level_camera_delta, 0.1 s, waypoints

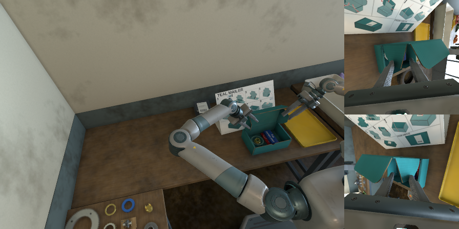R 600 901 809, -65 75 -10, 75 66 5, 50. L 382 901 768, 64 75 14, 72 -66 21, 50. Base. Camera 1101, -8 71 70, 99 11 0

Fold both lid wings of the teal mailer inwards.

R497500500496499502496 L502500501498501497494 B500499500
